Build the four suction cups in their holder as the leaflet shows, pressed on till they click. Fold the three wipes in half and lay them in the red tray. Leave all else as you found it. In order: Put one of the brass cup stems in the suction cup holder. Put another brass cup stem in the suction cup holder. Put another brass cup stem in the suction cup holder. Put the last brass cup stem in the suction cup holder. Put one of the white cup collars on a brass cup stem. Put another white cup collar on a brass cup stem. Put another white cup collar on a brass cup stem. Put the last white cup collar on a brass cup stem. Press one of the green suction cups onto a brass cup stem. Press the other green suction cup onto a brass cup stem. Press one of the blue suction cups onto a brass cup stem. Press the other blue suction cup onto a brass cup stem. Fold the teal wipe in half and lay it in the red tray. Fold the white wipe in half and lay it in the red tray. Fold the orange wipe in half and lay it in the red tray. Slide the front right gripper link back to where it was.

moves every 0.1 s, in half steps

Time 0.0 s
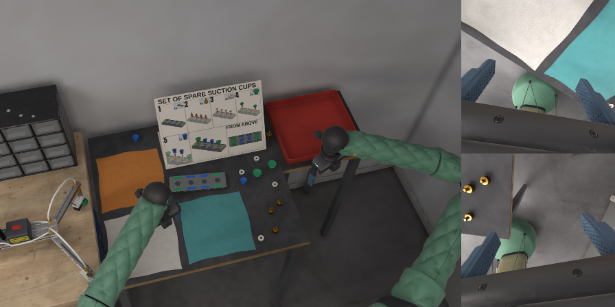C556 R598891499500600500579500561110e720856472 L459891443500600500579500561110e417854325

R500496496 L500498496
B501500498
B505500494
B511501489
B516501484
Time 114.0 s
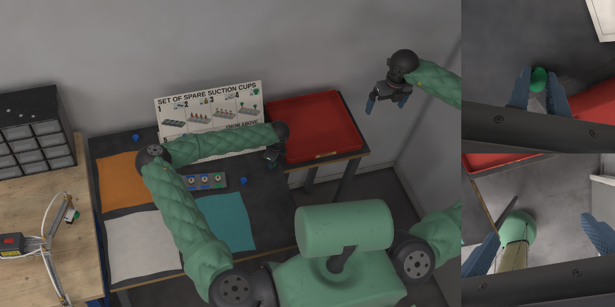C556 R643836533500600500596500527110e746801461 L558934538500600500549500587020e451847478

L498454498
L497444496
L491434495e496470502
L481434492e486466496
L464450483e473478487
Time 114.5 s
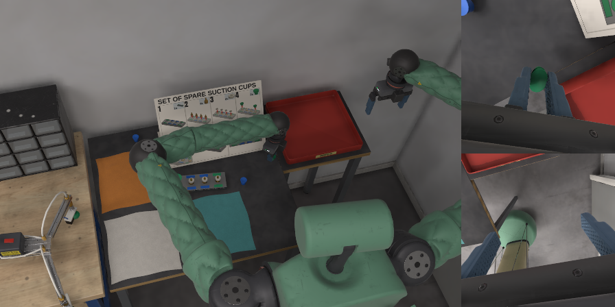C556 R643836532500600500596500527110e746801461 L556919537500600500549500587020e447839477

L446466477e460488477
L429482473e448492467
L421494468e442500461
L417496468e441502457
L419496468e445500457
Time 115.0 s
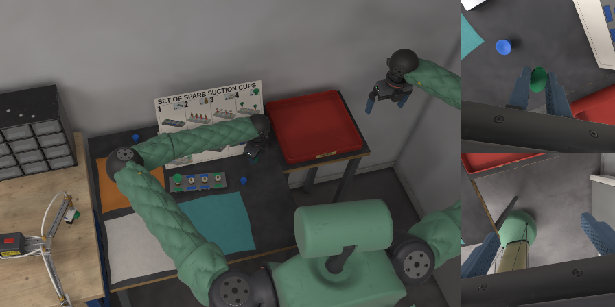C556 R643836532500600500596500527110e746801461 L536916530500600500549500587020e431836466

L419500468e443502453
L417498468e446502451
L417496470e449498452
L421498468e453502452
L429498471e461502457
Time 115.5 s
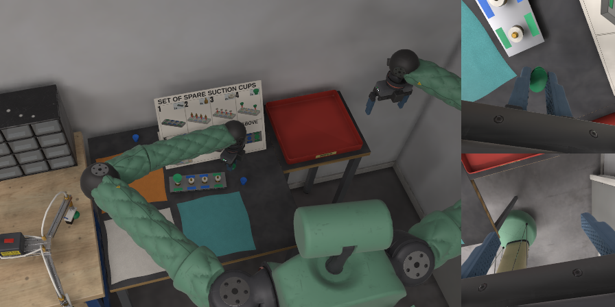C556 R643836532500600500596500527110e746801461 L515916522500600500549500587021e415834451

L440498477e468500464
L450498480e475500471
L460498483
L471500488
L481502492
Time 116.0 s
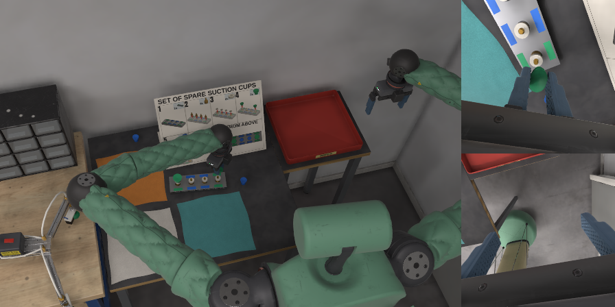C556 R643836532500600500596500526110e746802461 L504917518500600500549500587021e407834442

L491500493
L497498496
L498498498
hold
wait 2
L498502498500502500500
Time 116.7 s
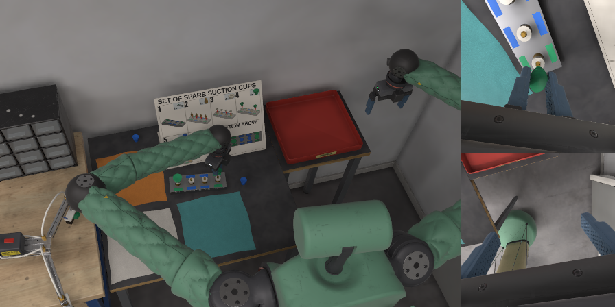C556 R643836532500600500596500527110e746802461 L503917518500600500549500587021e407834441

L498506498
L500508496
L500508496
L500506498
L498506498
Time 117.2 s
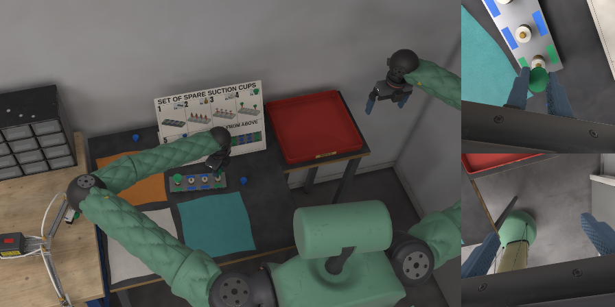C556 R643836532500600500596500527110e746802461 L504920518500600500550500587024e407835441

L498508498
L498508498
L500508498
L500508498
L498506498
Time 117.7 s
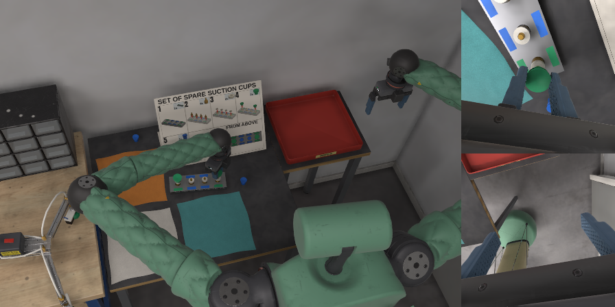C556 R643836532500600500596500527110e746802461 L504922518500600500550500587030e407837442

L498504498
L498502496
L498502496
L498504498
L498504498
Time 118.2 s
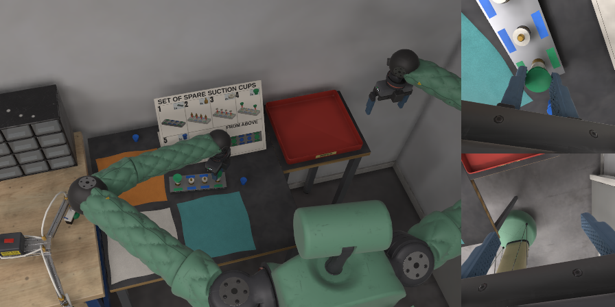C556 R643836532500600500596500527110e746802461 L504924518500600500550500587031e407838441

L500504498
L500502498
L498502496
L498502496
hold
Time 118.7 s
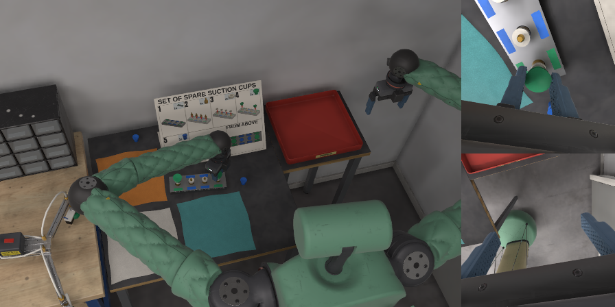C556 R643836532500600500596500527110e746802461 L504925518500600500550500587031e407838442

hold
L498502498
L498508498
L498514498
L498516498
L498518498
L498518498
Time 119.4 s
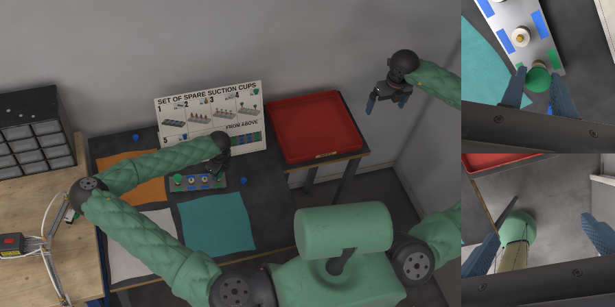C556 R643836532500600500596500527110e745802461 L504925518500600500550500587031e408839442

L498520498
hold
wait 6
L498504498
L498510498
L498508498
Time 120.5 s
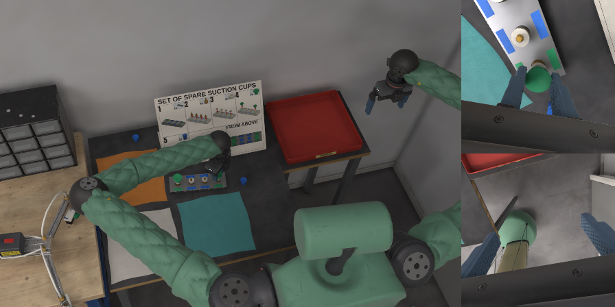C556 R643837533500600500596500527110e745802461 L504925518500600499550501587031e408839442

L498504496
L498502496
L498498498
L498494498
L498490498
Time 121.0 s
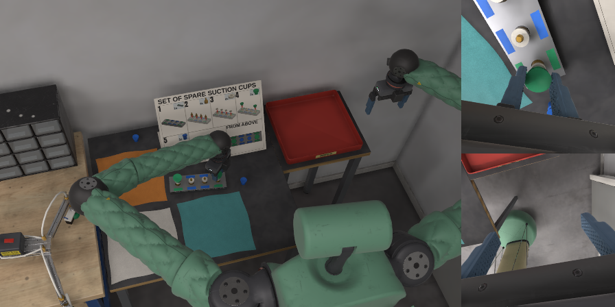C556 R643836533500600500596500526110e746802461 L504925518500600500550500587031e407839442

hold
hold
hold
hold
L498500498
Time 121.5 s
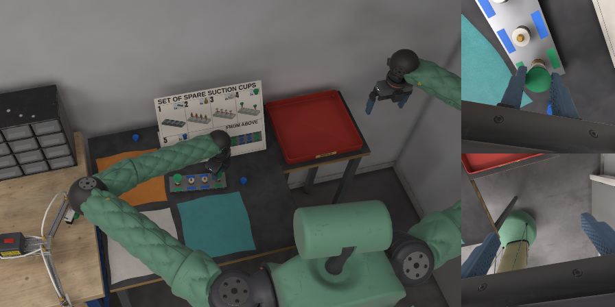C556 R643836532500600500596500527110e746802461 L504924518500600500550500587031e407839441

L498502498
L498504496
hold
L500500498
L500500498502500500515
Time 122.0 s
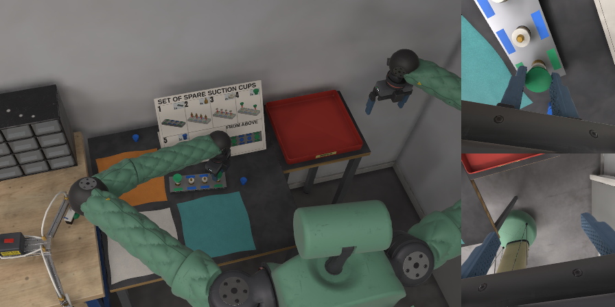C556 R643836532500600500596500527110e746802461 L504925518500600500550500587031e407839441

hold
hold
hold
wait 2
L498494498
L498486498
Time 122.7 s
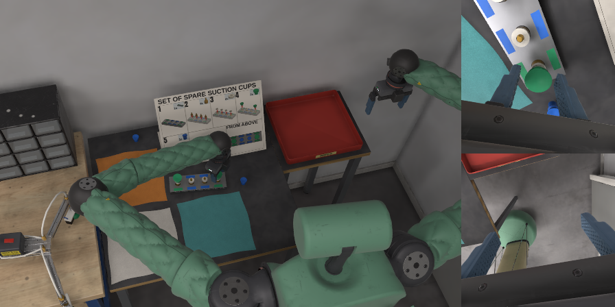C556 R643836532500600500596500527110e746802461 L504925518500600501550500587046e407839441

L500476498
L504466497
L514462498500500500497e510484515
L538470499e526492533
L565484498e537500547
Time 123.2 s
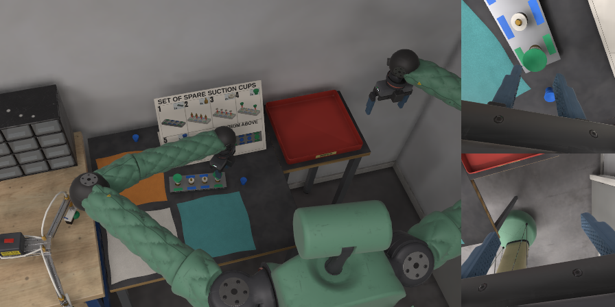C556 R643836532500600500596500526110e746802461 L510918518500600501550500587043e409836444

L583494498e549508558
L589498499e555512561
L575508497500500498500e552518553
L555522497e542524539
L529540495e529528526
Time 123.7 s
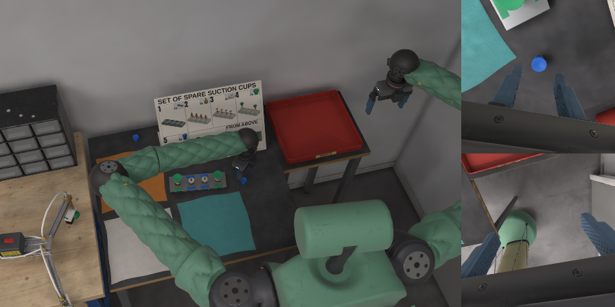C556 R643836533500600500596500527110e746802461 L529921518500600500550500587043e420838456

L510550497
L500550498
L500544498
L498532496
L498524498
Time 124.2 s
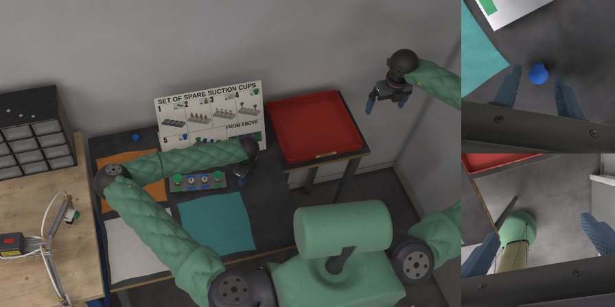C556 R643836533500600500596500527110e746802461 L530933518500600500550499587043e422845458

L498514498
L500510498
L498504498
L498502498
hold
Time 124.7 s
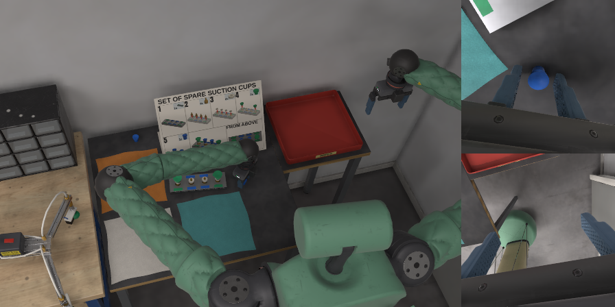C556 R643836532500600500596500526110e746802461 L530936518500600500550499587043e423847457

L500498498500500500460
L498498498500500500460
L498498498500500500460
L498496498500500500471
hold
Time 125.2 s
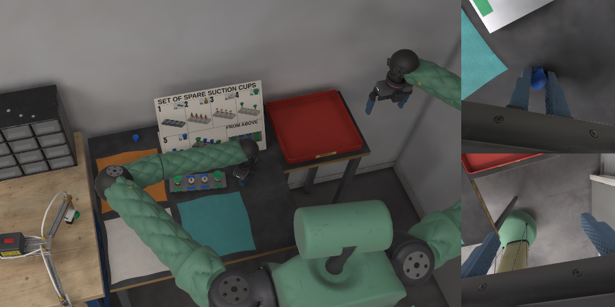C556 R643836532500600500596500527110e746802461 L529936518500600500550500587018e423847458

hold
hold
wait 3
L500486498
L498472498e505488507
L498454498e503478506
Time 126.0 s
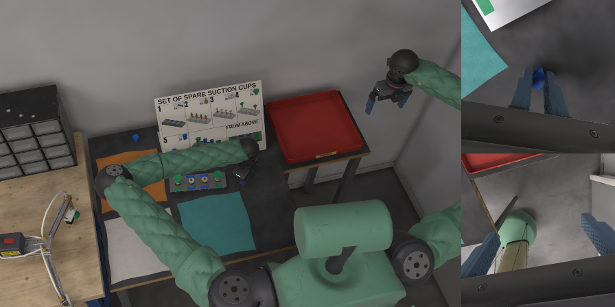C556 R643836533500600500596500527110e746802461 L530933518500600500550500587016e423846458

L498442496e500472504
L494430497e498468502
L486426496e491466495
L466442496e482476484
L442464495500498500500e469482470
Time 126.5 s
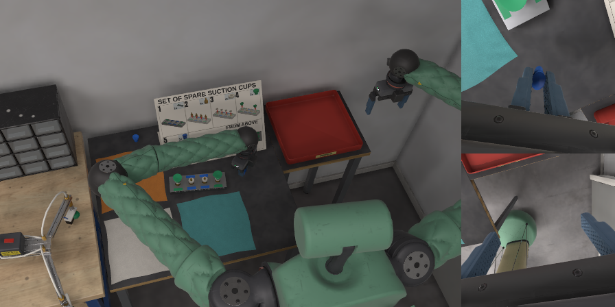C556 R643836532500600500596500527110e746801461 L528918518500600501550499587016e419837455

L422484493
L414494492
L414498494
L418498494e465498455
L424498495e472494462
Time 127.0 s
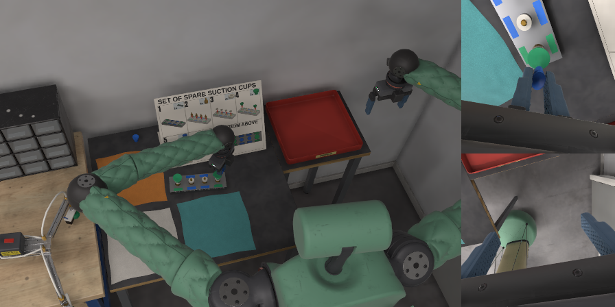C556 R643836532500600500596500527110e746802461 L505915517501600500549499587016e406835440

L434496494
L446498495
L456498497
L472504497500500502500
L484508496
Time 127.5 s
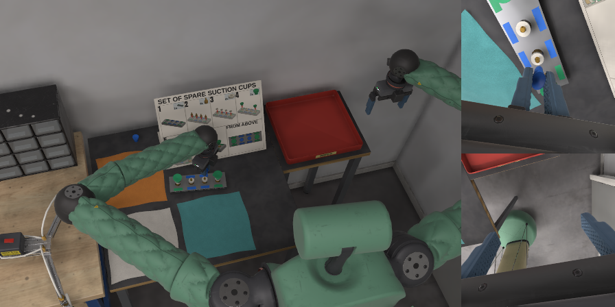C556 R643836532500600500596500526110e746802461 L492916516500600500549500587016e400834432

hold
L498500498
hold
hold
L498500496
L498506496500500498500
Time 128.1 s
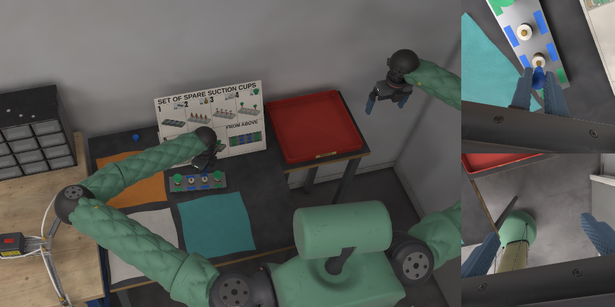C556 R643836532500600500596500527110e746802461 L491917516500600500549500587016e400835431

L500508498
L500510498
L500508498
L500508498
L500508498
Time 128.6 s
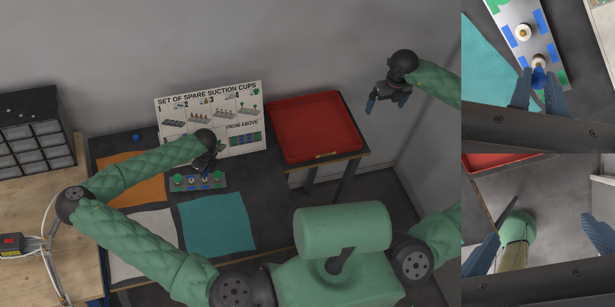C556 R643836532500600500596500527110e746802461 L491920516500600500549500587019e400836432

L498510498
L498508498
L498508498
L498508498
L498506498
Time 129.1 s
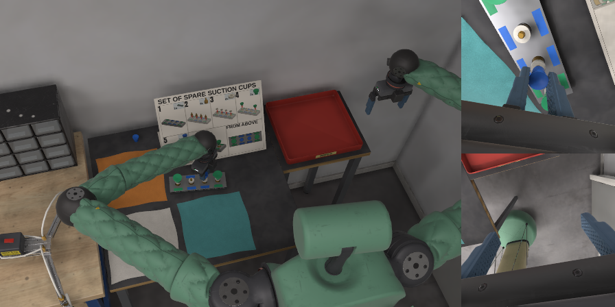C556 R643836532500600500596500527110e746802461 L491923516500600500549500587023e401838432

L498504498
L498502498e507498511
L498502498
L500502498
L500504496
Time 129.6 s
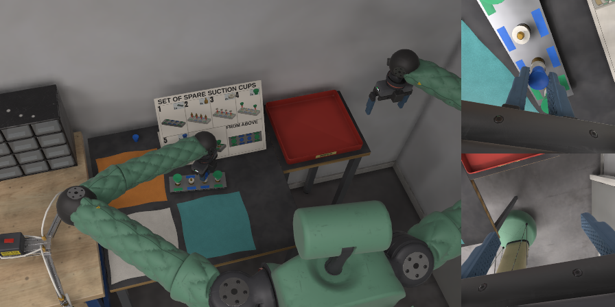C556 R643836532500600500596500527110e746802461 L491924516500600500549500587024e401837432

L498504496
L498504498
L498504498
L498502498
hold
hold
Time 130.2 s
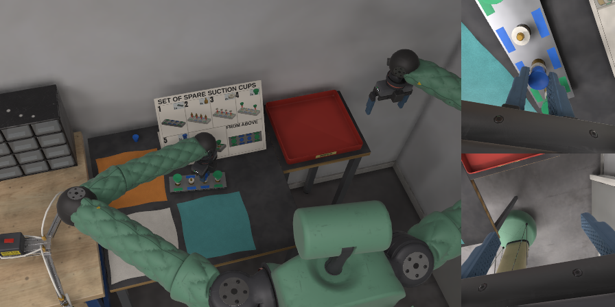C556 R643836532500600500596500527110e746802461 L491926516500600500549500587024e401838432

L498502498
L500506498
L500512498
L498516498
L498518498
hold
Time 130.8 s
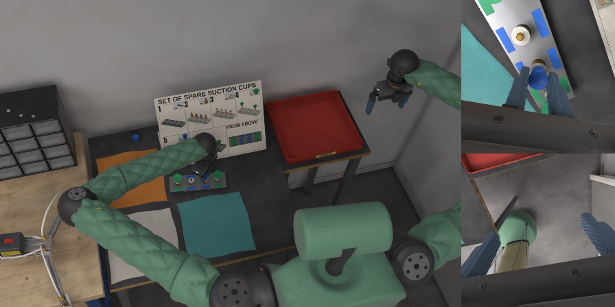C556 R643836532500600500596500527110e745802461 L491926516500600500549500587024e401839433

L498520498
hold
hold
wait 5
L498504498
L498510498
